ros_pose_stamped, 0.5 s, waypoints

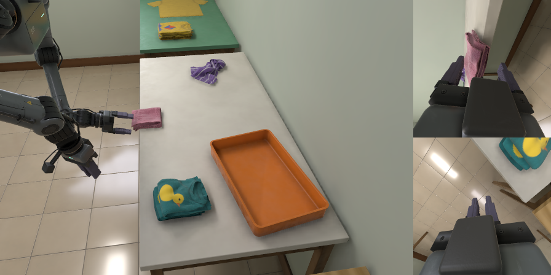R 235 -383 193, 23 12 -97, 81 -58 11, 18. L 311 118 3, 97 0 -26, -26 0 -97, 79. Base. Camera 472 -1166 933, 12 77 -63, 99 -15 0
right_pose: {position: {x: 0.2351, y: -0.3831, z: 0.1926}, orientation: {x: -0.880, y: -0.458, z: -0.129, w: 0.003}}
right_gripper: {position: 0.0177}
left_pose: {position: {x: 0.3112, y: 0.1183, z: 0.0030}, orientation: {x: -0.560, y: 0.561, z: -0.430, w: 0.433}}
left_gripper: {position: 0.0794}
base: {forward: 0.0000, left: 0.0000, turn_left: 0.000}

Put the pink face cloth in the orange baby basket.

right_pose: {position: {x: 0.2349, y: -0.3828, z: 0.1924}, orientation: {x: -0.880, y: -0.458, z: -0.130, w: 0.003}}
left_pose: {position: {x: 0.3509, y: 0.1185, z: 0.0038}, orientation: {x: -0.560, y: 0.562, z: -0.429, w: 0.432}}
base: {forward: 0.0000, left: 0.0001, turn_left: 0.000}
